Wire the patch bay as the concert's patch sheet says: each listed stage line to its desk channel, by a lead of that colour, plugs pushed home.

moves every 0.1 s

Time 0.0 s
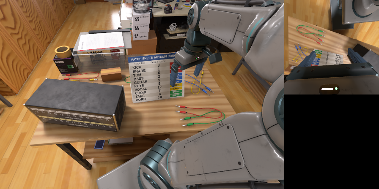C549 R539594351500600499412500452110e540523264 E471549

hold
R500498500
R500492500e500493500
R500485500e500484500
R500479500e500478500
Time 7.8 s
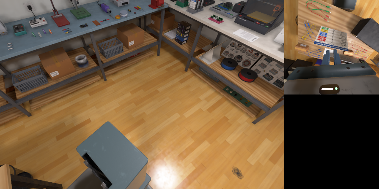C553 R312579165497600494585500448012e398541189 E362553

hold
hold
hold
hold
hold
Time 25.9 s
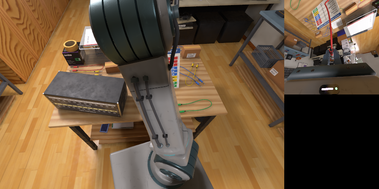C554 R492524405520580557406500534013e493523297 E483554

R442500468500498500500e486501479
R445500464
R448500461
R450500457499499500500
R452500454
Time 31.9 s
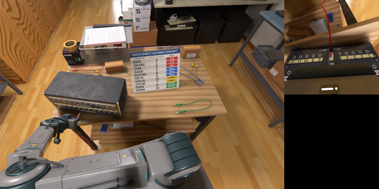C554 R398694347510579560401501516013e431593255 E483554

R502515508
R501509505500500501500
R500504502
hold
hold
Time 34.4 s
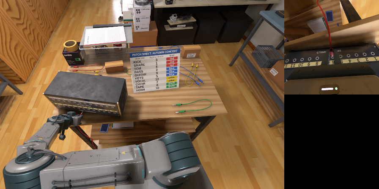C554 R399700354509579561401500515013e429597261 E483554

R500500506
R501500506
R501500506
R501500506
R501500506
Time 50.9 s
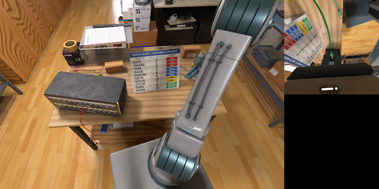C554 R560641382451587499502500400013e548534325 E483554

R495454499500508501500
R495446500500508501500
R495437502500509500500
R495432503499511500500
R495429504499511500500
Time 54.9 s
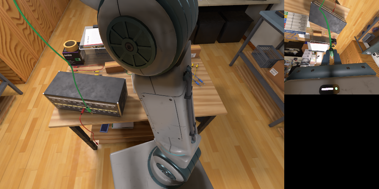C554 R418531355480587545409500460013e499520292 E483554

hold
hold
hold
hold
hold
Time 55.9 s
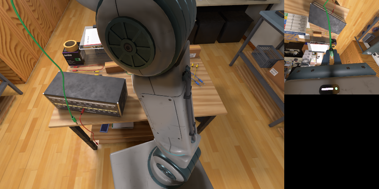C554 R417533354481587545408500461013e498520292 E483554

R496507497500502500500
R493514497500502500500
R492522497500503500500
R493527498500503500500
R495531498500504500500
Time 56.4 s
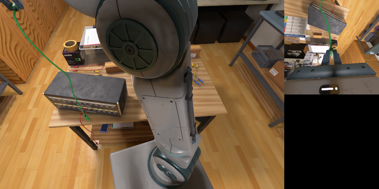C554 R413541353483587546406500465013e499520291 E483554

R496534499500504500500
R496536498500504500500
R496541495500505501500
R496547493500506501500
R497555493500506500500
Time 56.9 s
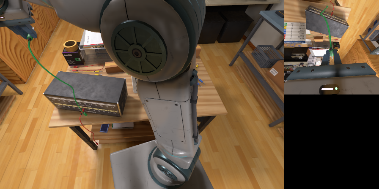C554 R411562351487587548404500474013e500520289 E483554

R500560494500506500500
R504563494500506500500
R508563493499506500500
R512563492499506500500
R514563492500507500500
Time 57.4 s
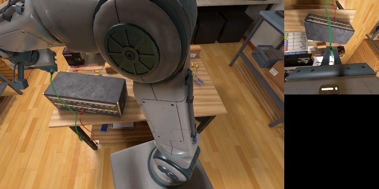C554 R414596347492587549401500485013e498520289 E483554

R515563491500507500500
R515563491499506500500
R515563492499506500500
R515564492500506500500
R515564491500506500500
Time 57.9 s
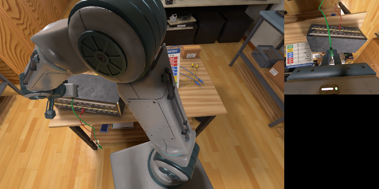C554 R422629343498587550400500497013e489524292 E483554

R515563491499506500500
R515563494499506500500
R513563498500506501500e458524502
R511562502500505501500e454530501
R509560504500504500500
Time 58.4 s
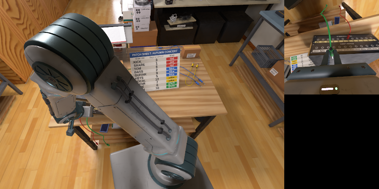C554 R429663341503587549400500507013e468535294 E483554

R507555506499504500500
R504548506500504500500
R503541504500503500500
R503536503500503500500
R502533505
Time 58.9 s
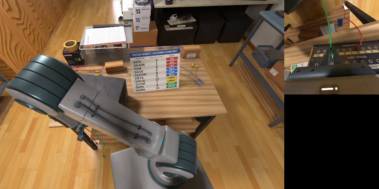C554 R432688344507587549401500514013e449553294 E483554

R502530507500502501500
R502526509
R502520509
R502514508
R501507505
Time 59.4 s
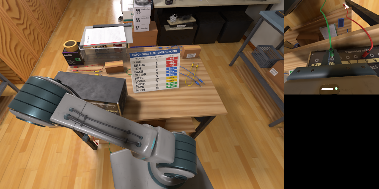C554 R433701348507587549401499516013e441566293 E483554

R500503502
hold
hold
hold
hold
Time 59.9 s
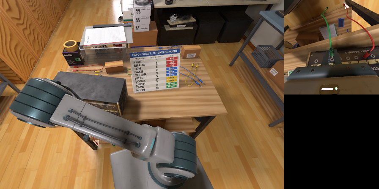C554 R433701348507587549401499516013e440566294 E483554

hold
hold
hold
hold
hold
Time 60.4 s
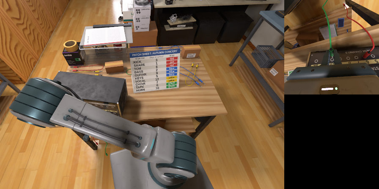C554 R433701348507587549401499516013e440566294 E483554

hold
hold
hold
R501499501
R502499503
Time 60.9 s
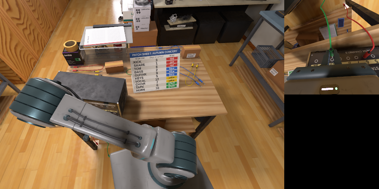C554 R433701348507587549401499516013e440566294 E483554

R503499505500500499500
R503500506501499499500e501500505
R502500506e501501504
R502500505
R501499505
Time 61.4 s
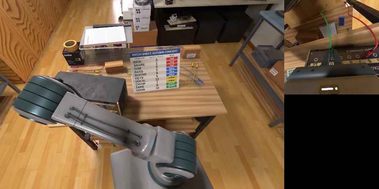C554 R434701351507586550401500515013e441566295 E483554

R501499506
R501500506
R501499507500500500500
R501499506
R501500506
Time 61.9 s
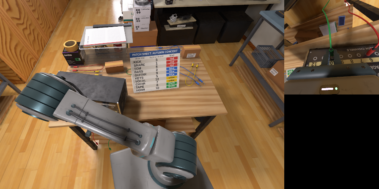C554 R434701354507587549401500515013e441566298 E483554

R501500507
R501500509
R501500509
R501500508
R501500509
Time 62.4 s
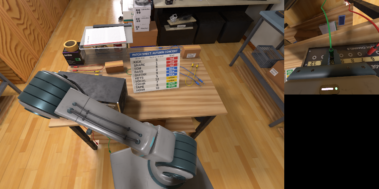C554 R435701356507587549401500515013e442567300 E483554

R501500511
R501500513
R502500515
R502500512
hold
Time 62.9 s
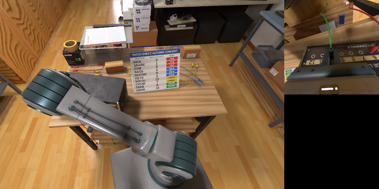C554 R435701359507587548401500514013e442567302 E483554

R501500507
hold
hold
hold
hold
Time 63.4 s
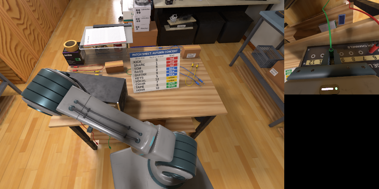C554 R435701359507587548401500514013e442567302 E483554

hold
hold
hold
R501500507
hold
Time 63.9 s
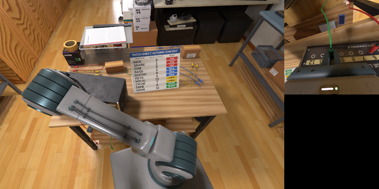C554 R435701359507587548401500514013e442567302 E483554

hold
hold
hold
hold
hold
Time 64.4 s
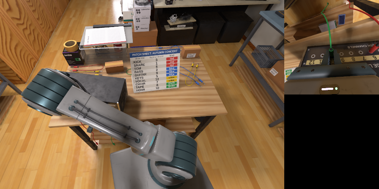C554 R435701359507587548401500514013e442567302 E483554

hold
hold
R501500504501500500510
R500499501
R500500500
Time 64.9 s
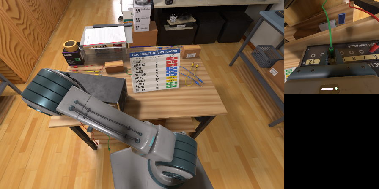C554 R435701360507587549401500515023e442567301 E483554

R499499497
R499494494
R498487490
R494473485500499500500
R490459485499498500507
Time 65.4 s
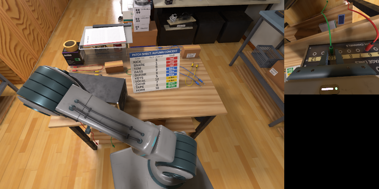C554 R434695355507587549401500514023e445561299 E483554

R485447494498497500500
R481440507497496500505
R479437516497495500500
R478438518497495500504
R479444516497495500500
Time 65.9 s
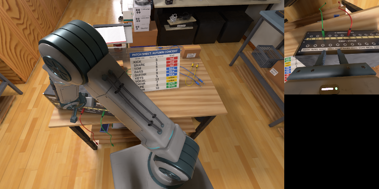C554 R424664358503589545400500507039e467540306 E483554

R482452514497496500500
R487466511498497500500
R492479507499498500500
R496490503
hold
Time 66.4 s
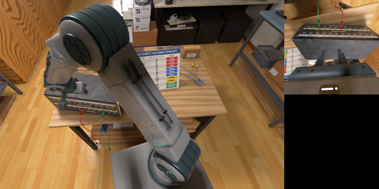C554 R418648363501591542400501502039e476535309 E483554

hold
hold
hold
R500500500
hold
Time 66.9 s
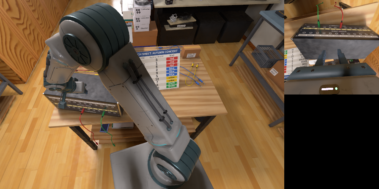C554 R418648363501591542400500502039e476535309 E483554

hold
B496500495
B488500485
B478501471
R502499499 B469501457
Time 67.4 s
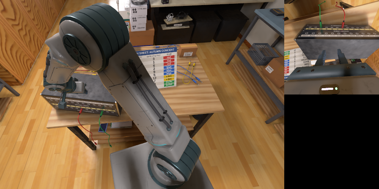C554 R418649363501591542400501502039e477535308 E483554

B460502446
R501499501 B452503437
R501499500 B446504429
B442504424
B439505422
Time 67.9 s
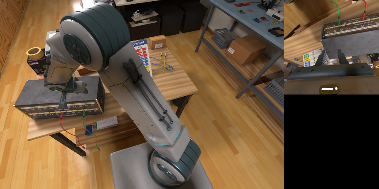C554 R418648363501591542400501502039e478535307 E483554

R500500500 B438505420
B439505421
B441505426
B445504431
B451504439
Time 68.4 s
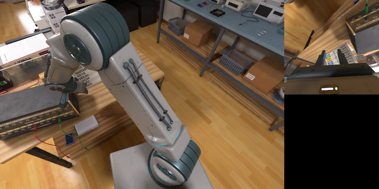C554 R418648363501591542400500502039e476535309 E483554

R499500500 B458503448
R499500500 B466502458
B475501472
B485501483
R498501500 B496501492
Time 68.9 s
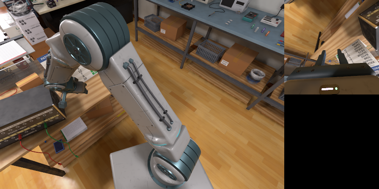C554 R418648363501591542400500502039e476535310 E483554

B510501489
B524500476
R501501503 B538499458
B549498444
R502501503 B557497438
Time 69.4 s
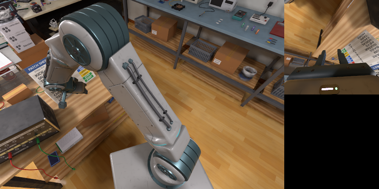C554 R418648363501590543400501502039e475535309 E483554

B561496434
R501500501 B561496435
B558496441
B550497449
R500499498 B539498460
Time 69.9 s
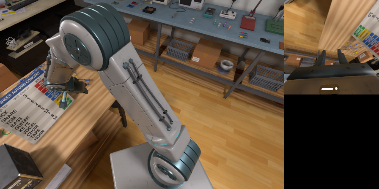C554 R418649363501591542400501502039e476535309 E483554

B525499475
R500498497 B511499490
R499498497 B504499505
R499499497 B506499517
B513500528
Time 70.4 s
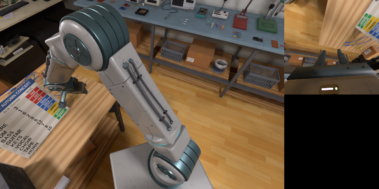C554 R417648363501591542400500502039e475535310 E483554

B519500538
R500500500 B523500547
B527501555
R499500499 B531501564
B535502571
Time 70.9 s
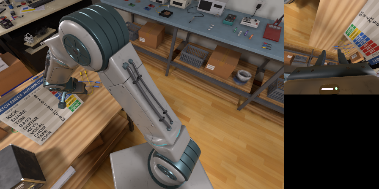C554 R417648362501591542400500502039e475535309 E483554

R499500500500499500500 B538502576
B540503581
B541503584
B541503586
B542503584
